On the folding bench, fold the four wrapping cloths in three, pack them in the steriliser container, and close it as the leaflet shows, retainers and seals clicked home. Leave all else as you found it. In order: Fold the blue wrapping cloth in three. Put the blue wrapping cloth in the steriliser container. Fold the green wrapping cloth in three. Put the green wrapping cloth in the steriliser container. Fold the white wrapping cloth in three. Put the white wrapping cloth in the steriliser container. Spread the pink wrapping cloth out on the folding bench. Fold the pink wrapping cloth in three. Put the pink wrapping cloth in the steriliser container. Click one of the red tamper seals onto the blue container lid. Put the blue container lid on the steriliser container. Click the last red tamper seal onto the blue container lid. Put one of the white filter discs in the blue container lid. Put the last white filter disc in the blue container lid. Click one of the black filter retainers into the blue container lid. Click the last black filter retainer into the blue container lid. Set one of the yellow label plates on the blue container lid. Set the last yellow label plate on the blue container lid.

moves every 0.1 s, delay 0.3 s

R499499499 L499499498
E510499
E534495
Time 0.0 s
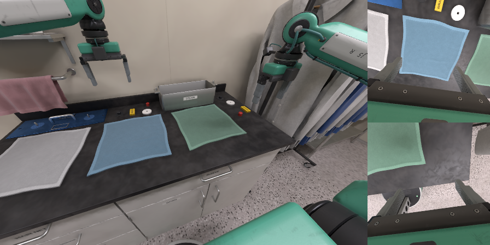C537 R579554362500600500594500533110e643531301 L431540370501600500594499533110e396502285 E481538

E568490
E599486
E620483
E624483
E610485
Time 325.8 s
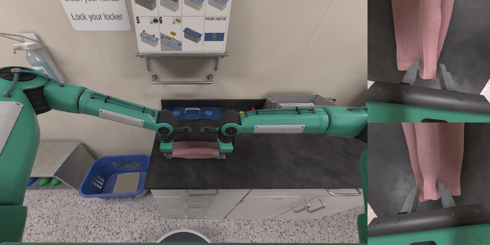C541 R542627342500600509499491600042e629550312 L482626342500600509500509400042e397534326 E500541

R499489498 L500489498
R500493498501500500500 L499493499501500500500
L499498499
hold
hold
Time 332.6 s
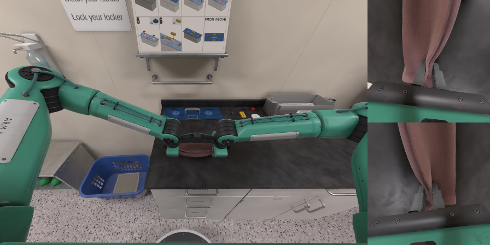C541 R537631345500597524500476597014e626553315 L488630346500597524500524403015e405536329 E500541

R500502499500500500494 L499503499499500500494
R500503499499500500495 L499503499499500500495
R500502499499500500495
R500502499499500500495 L499502499
hold
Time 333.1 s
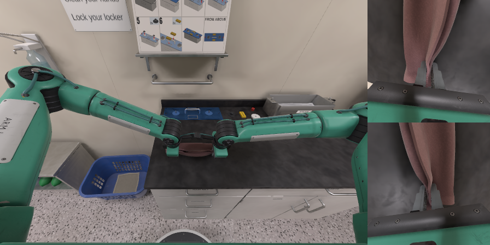C541 R537631345500597525500475597010e626553315 L488630346500597525500525403010e405536330 E500541

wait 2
R500497501 L498498500
R500493502 L498493501
R500490502 L498491502
R500489502 L499489503500499501500
R500488502 L499488502
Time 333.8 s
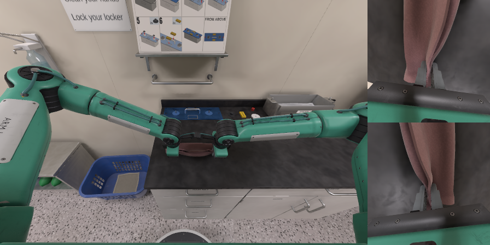C541 R537630345500597524500476597009e626552315 L488629346500597524500524403009e404535329 E500541

R500488501 L499488502
R500492500
L499497500
hold
hold
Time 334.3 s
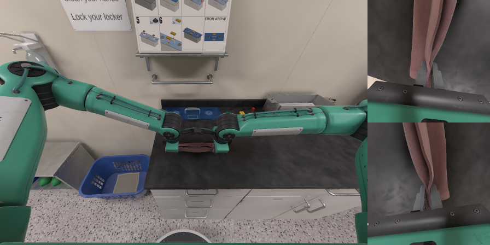C541 R537625346500597524500476597009e626550314 L487624347499597524500524403009e403533328 E500541

R499492504499500499500 L499492504500500500500
R499484510 L499484509499500500500
R498480513499500500500 L498481512
R498481512499500500500 L498481512499500500500
R499481512 L499481512499500500500e498492497
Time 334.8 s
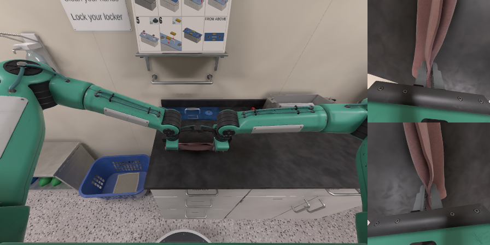C541 R537621348500597523500477597009e626548314 L487620350499597523500523403009e403531327 E500541

R498481513499500500500 L499481512499500500500e499492497
R496477516499500500500e492488504 L497478515e496491496
R495474519e488486506 L494474518
R494472521 L493472520
R494472521 L493472521
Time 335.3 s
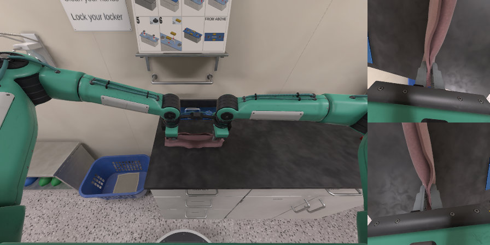C541 R536611356500598521500479598009e623543315 L486610357500598521500521402009e401527325 E500541

R494472521 L494473521
R495473521 L494473520
R494473522 L494473521
R494473522 L494473522e503494499
R494474522 L494475522e505493499
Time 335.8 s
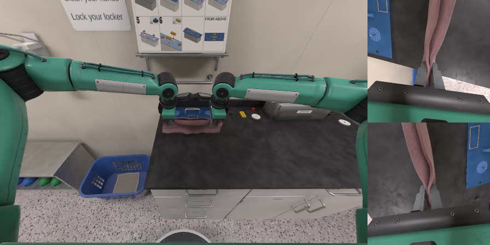C541 R533596368500598520500480598009e618537318 L483595368500598521500521402009e399523322 E500541

R495474523 L494475522e505494500
R495474523 L493474522e506496501
R495476521 L494476520e506497501
R497485512 L496485512
R499494503
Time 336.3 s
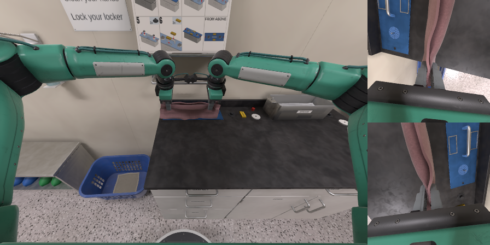C541 R530583381500598520500480598009e610532321 L480582381500598521500521402009e401519322 E500541

hold
hold
hold
hold
hold
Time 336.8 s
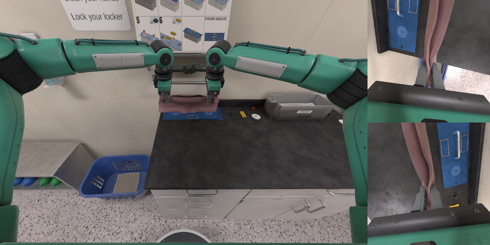C541 R529579384500598521500479598009e607530322 L479578384500598521500521402009e402518322 E500541

R500499499
hold
hold
hold
hold
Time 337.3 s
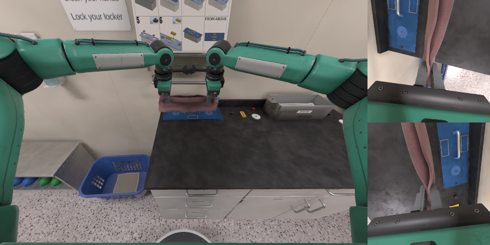C541 R529579384500598520500480598009e607530322 L479578384500598521500521402009e402518322 E500541

hold
hold
B500496500
B500491500
B500484500
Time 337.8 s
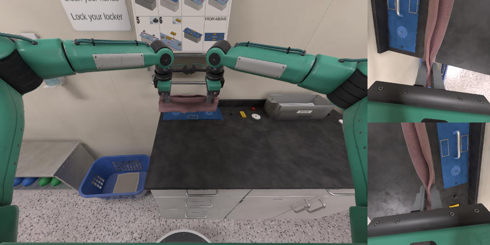C541 R529579384500598520500480598009e607530322 L479578384500598521500521402009e402518321 E500541

B500478500
B500471500
B499466500
B499461500
B500455500
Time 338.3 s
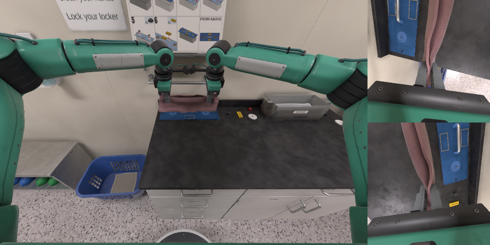C541 R529579384500598520500480598009e608530322 L479578384500598521500521402009e402519322 E500541

B500450500
B499445500
B499442500
B500438500
B500434500
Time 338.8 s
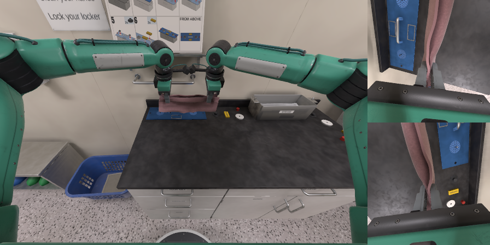C541 R529579384500598520500480598009e608530322 L479578384500598521500521402009e402519321 E500541

B499432500
B499429499
B499428499
B499427500
B499427500
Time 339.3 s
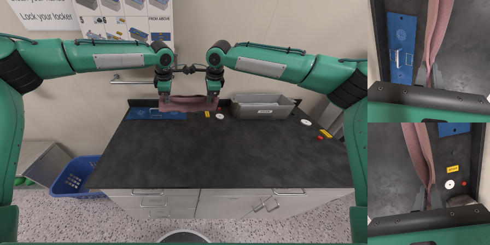C541 R529579384500598520500480598009e608530322 L479578384500598521500521402009e402518321 E500541

B500427500
B500427500
B499427500
L500499499 B499429500
B499431500
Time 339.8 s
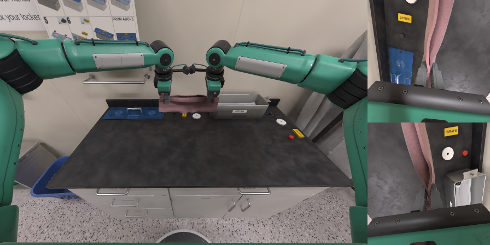C541 R529579384500598520500480598009e608530322 L479578384500598521500521402009e402519322 E500541

B500434500
B500437500
B499442500
B499445500
B499449500
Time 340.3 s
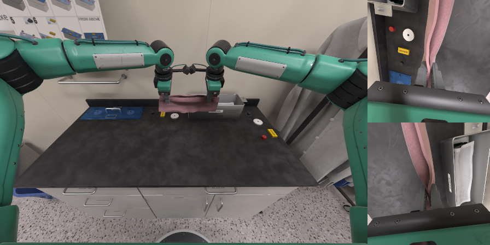C541 R529579384500598520500480598009e607530322 L479578384500598521500521402009e401519322 E500541

B500455500
B500460499
B500465499
B499471500
B500478500
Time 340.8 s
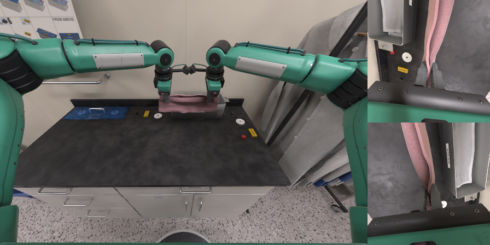C541 R529579384500598521500479598009e607530322 L479578384500598521500521402009e401518322 E500541

B500483500
B500490500
B500496500
hold
hold
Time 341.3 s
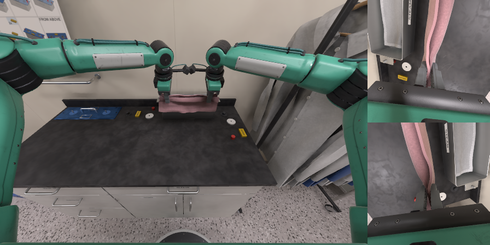C541 R529579384500598520500480598009e607530322 L479578384500598521500521402009e401519321 E500541

hold
hold
hold
R501498513501500500500 L501498513
R501497528 L501497527501500500500
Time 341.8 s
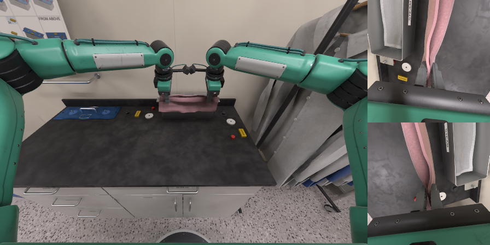C541 R529579384500598520500480598009e608530322 L479578384500598521500521402009e402519322 E500541

R502498535501500500500 L501498534
R502498534502500500500 L501498534502500500500e521507510
R503496533 L502497532e522506509
R503495532502500499500 L502495531503500501500
R502496532502500499500 L502496531
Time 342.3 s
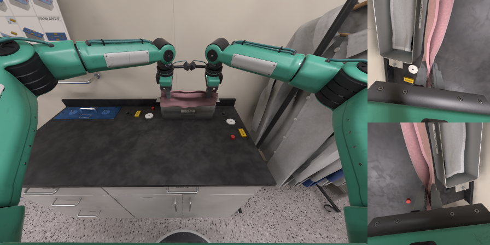C541 R530579398500598522500478598009e601532325 L480577397501598521500521402009e409521325 E500541

R502497533503500500500e475503510 L501498532502500500500
R502501532504500500500e477503508 L500501531504500500500
R501504528505500499500 L500504529505500500500
R500506527506500499500 L500506527506500500500
R500506527506500500500 L499507527506500500500
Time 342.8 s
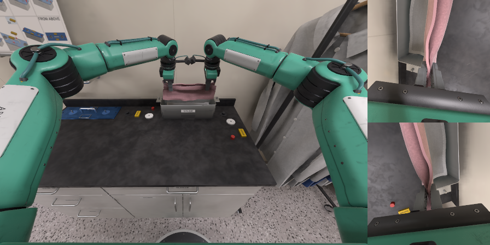C541 R530578416500597525500475597009e590533330 L481577415500597525500525403009e421526330 E500541

R500507527506500500500 L499507528506500500500e523513506
R500507527506500500500 L500507527506500500500
R501510521 L500510520
R501513513503500500500 L499513513503499501500
R500513510503500499500 L499514510503499501500
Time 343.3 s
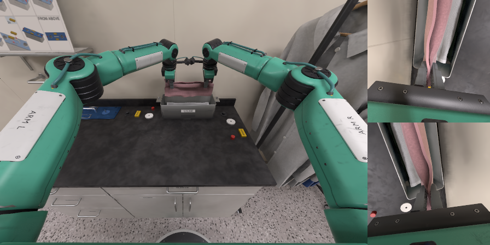C541 R530583432500594533499467594009e580538333 L481581431501594533500533406009e431533333 E500541

R501513510503500499500 L499513510503500500500
R500513510503500500500 L499514510503500500500
R500515510 L499515510
R501518508 L500517508
R500520505 L500520505
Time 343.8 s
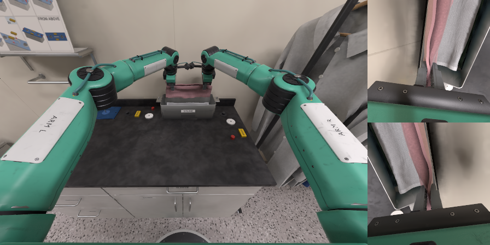C541 R530590439500593536499464593009e574544335 L481589438500593536500536407009e437540335 E500541

R500521504 L499521503
R500520504 L499520502
R500516500 L499516500500500500500
R501510497500500499500 L499511497499500500500
R501508495499500500500 L500508494499500500500
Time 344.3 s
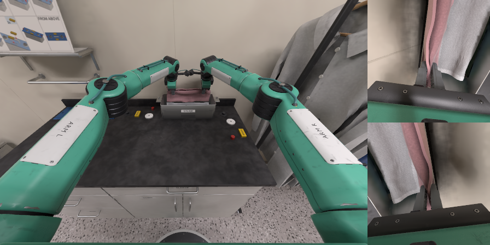C541 R530602443500593536499464593009e568551336 L481601442500593537501537407009e443548336 E500541

R500508494498501500500 L499507493498500500500
R500508492497501500500e490503502 L498508492497500500500
R500508490495500500500 L499509489496500500500
R500507488495500500500 L499508487495500500500
R500508487495500500500 L499508487494500500500
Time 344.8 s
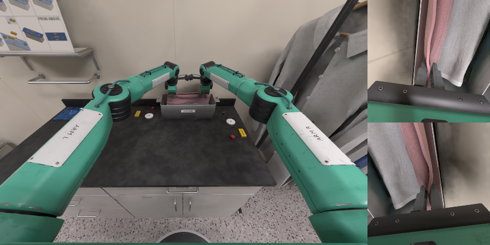C541 R530608441500594533500467594009e568553337 L481606440500594533500533406009e444551336 E500541

R501507488495500500500 L499507487494500501500
R501506488494500500500 L499506487495500501500
R500506487495500500500 L499505486495500500500e505501500
R499506486495500499500 L498505486495500500500e504503500
R501505486495500499500 L499504486495500500500e504505500
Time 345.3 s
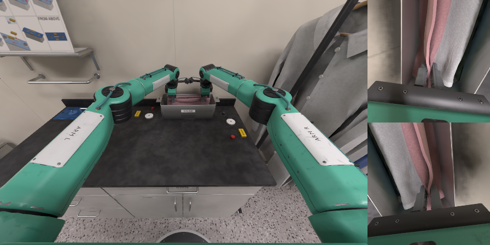C541 R530612436500597524500476597009e568554337 L481611435500597524500524403009e443553336 E500541

R500504487495500500500 L499505486495500500500
R500502491 L499503490
hold
R500499497499500500500
hold
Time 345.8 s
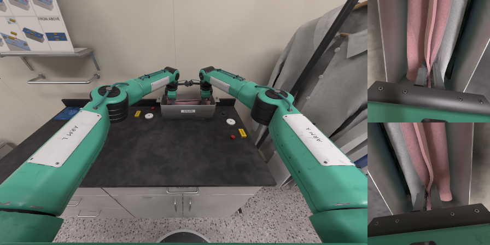C541 R530615431500599517500483599009e571555337 L481614430500599517500517401009e440552336 E500541

hold
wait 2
R501499497
R501499496 L499499496
hold
hold
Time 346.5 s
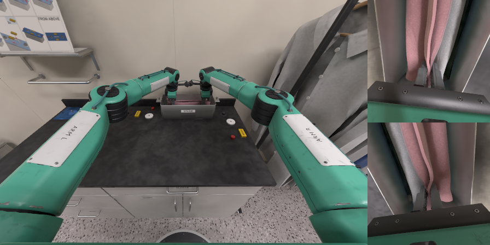C541 R530615431500599516500484599009e571555337 L481614430500599517500517401009e440552336 E500541

hold
R501498496502500500500 L499498496502499500500
R502498494505500500500 L500498494504499500500
R502497494506500500500 L500497493505500500500
R502497494505500500509 L500496493505500500509
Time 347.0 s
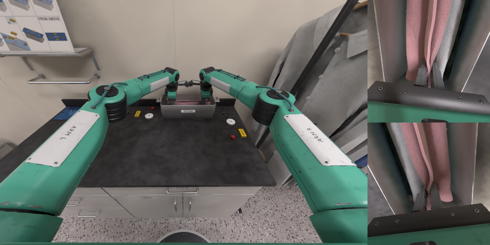C541 R530615430500598518500482598009e573555336 L481614429500598518501518402009e438551336 E500541

R501498495503500499500 L499497494503500500500
R500498496501500500510 L499499495501500500510
R500498497500500500505 L499499496500500500505
R500498496 L500498496
R499498495 L500497496499500500504
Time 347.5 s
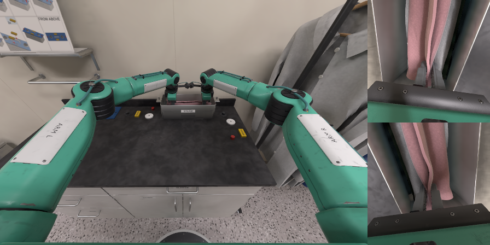C541 R531615428500597525499475597021e582554335 L481613427500597525501525403021e430548336 E500541

R499497496499500500508 L500497496499500500508
R500497496498500500500 L500498496498500500500
R500498496497500500504 L500498496498500500504
R500499496497500500500 L500498496498500500500
R499498496498500500500 L500498496498500500500
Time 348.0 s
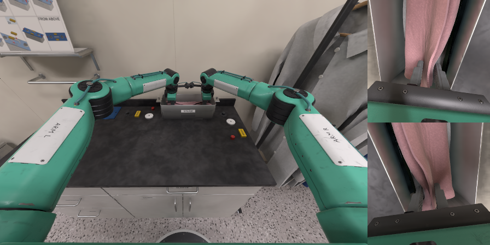C541 R531614427500597523500477597024e582553335 L481613426500597523501523403024e430548336 E500541

R499497496498500500500 L499498496497500500500
R500497497498500500500 L499497496
R500497497498500500500 L500497497498500500500
R500496497498500500500 L499496497498500500500
R500491498498500500500 L500492497498500500500
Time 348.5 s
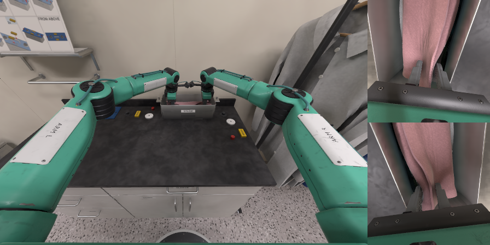C541 R531613425500598519500481598028e581553335 L481612424500598518501518402028e431548336 E500541

R500487498498500500500 L499487498498500500500
R499485498 L500485498
R500486498499500500500 L500485498499500500500
R500486498498500500500 L500485498498500500500e514495500
R500485497498500500506e489492501 L500486498498500500506
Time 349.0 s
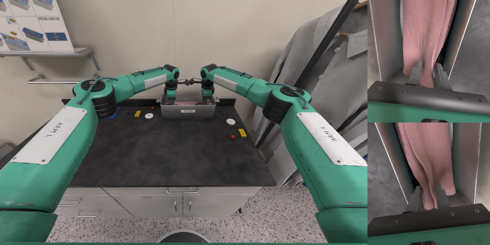C541 R531609425500599515499485599028e579552335 L481608424500599515500515401028e433547336 E500541

R500482495498500500500 L499483496
R500479494498500500512 L499480494498499500508
R500479493498500500500 L499478493
R500481494498500500500 L500481493498500501500
R500488495 L499487495
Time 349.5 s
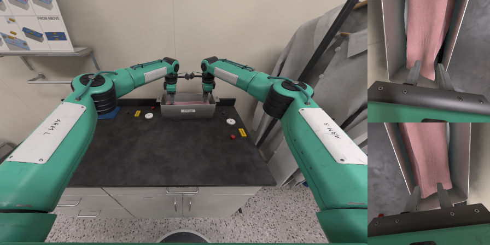C541 R531600424500599512499488599040e577546335 L481599423500599512501512401040e435542335 E500541

L500495497499500500500
hold
R500499499
hold
hold
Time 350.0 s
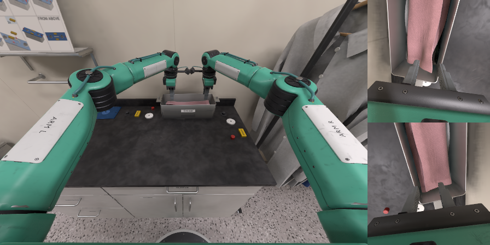C541 R531595423500600510499490600040e577544335 L481594422500600509501509400040e435540335 E500541

B500504500
B500516500
B500532499
B500544499
B500548500
B500544500
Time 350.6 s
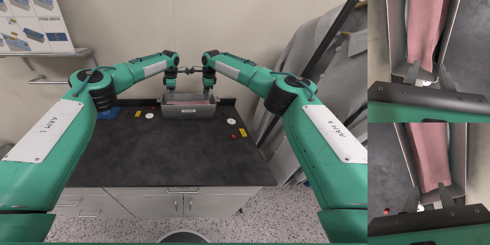C541 R531595423499600510499490600040e572544335 L481594422499600509501509400040e431540335 E500541

B500531500
B500515500
hold
hold
hold
